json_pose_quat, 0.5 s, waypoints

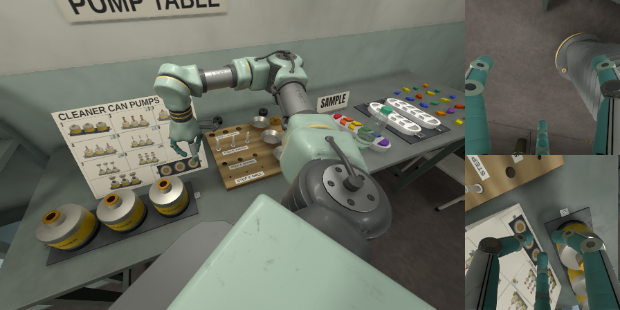R 430 -272 141, 0 1 -100, -14 99 1, 32, tips 0 -24 147, 21 12 147, -21 12 147. L 301 383 188, 0 0 -100, 33 -95 0, 142, tips 0 82 147, 71 -41 147, -71 -41 147. Base. Head -50 48. Camera 75 -61 567, 43 -52 -74, -77 -64 0
{"right": {"position": [0.430, -0.272, 0.141], "rotation": [0.002, 0.073, -0.997, -0.004], "gripper": 0.032, "thumb": [0.000, -0.024, 0.147], "index": [0.021, 0.012, 0.147], "middle": [-0.021, 0.012, 0.147]}, "left": {"position": [0.301, 0.383, 0.188], "rotation": [0.001, 0.986, 0.165, -0.002], "gripper": 0.142, "thumb": [0.000, 0.082, 0.147], "index": [0.071, -0.041, 0.147], "middle": [-0.071, -0.041, 0.147]}, "base": [0.000, 0.000, 0.000], "head": [-0.877, 0.836]}

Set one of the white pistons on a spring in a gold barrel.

{"right": {"position": [0.453, -0.444, 0.114], "rotation": [-0.001, -0.019, -1.000, 0.000]}}
